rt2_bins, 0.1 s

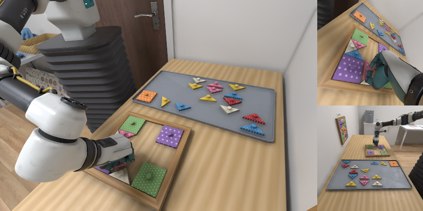R 324 -575 36, 0 0 -100, 52 85 0, 3, tips 18 33 106, 18 58 108, 6 44 69, -10 41 62, -21 40 56. Base. Camera 509 -783 440, -17 74 -65, 98 13 -11

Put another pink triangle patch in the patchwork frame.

0 128 128 126 128 128 128 253 128 128 128 128 128 128 128 128 128 128 128 128 128 128 128 128 128 128
